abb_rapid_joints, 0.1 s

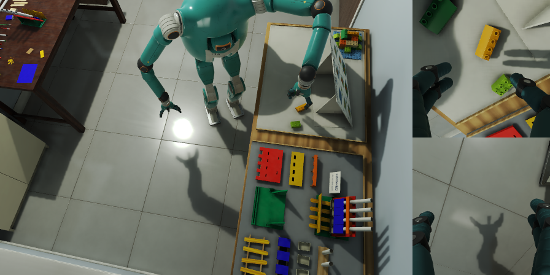R joints 8 44 -59 58 -150 17 131, 72 -418 340, 0 -1 -100, 1 100 -1, 126, tips 0 -75 146, 12 74 147, -12 74 147. L joints 119 68 -108 88 -72 68 63, 559 275 887, 2 0 -100, 91 41 2, 80, tips 0 49 146, 12 -48 147, -12 -48 147. Torso joints 426. Base. Camera 1244 -280 2304, -42 3 -91, 28 95 -10
T_ROB_R: MoveAbsJ [8.3,43.6,-59.1,58.4,-149.8,17.2,131.4], vmax, fine, tool0;
T_ROB_R: g_MoveTo 126.1;
T_ROB_R: Set_thumb [0.0,-74.9,145.6];
T_ROB_R: Set_index [11.5,73.7,146.7];
T_ROB_R: Set_middle [-11.5,73.7,146.7];
T_ROB_L: MoveAbsJ [118.7,68.2,-108.0,88.4,-72.0,68.0,63.0], vmax, fine, tool0;
T_ROB_L: g_MoveTo 79.6;
T_ROB_L: Set_thumb [0.0,49.0,145.7];
T_ROB_L: Set_index [11.5,-47.9,146.9];
T_ROB_L: Set_middle [-11.5,-47.7,146.7];
Set_torso [426.2];
Set_base [0.0,0.0,0.0];

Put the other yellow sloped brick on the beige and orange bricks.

T_ROB_R: Set_index [11.5,73.6,146.8];
T_ROB_R: Set_middle [-11.5,73.6,146.8];
T_ROB_L: MoveAbsJ [117.2,68.9,-107.8,86.3,-71.3,68.1,59.8], vmax, fine, tool0;
T_ROB_L: g_MoveTo 79.4;
T_ROB_L: Set_thumb [0.0,48.9,145.8];
T_ROB_L: Set_index [11.5,-47.8,147.0];
T_ROB_L: Set_middle [-11.5,-47.8,147.2];
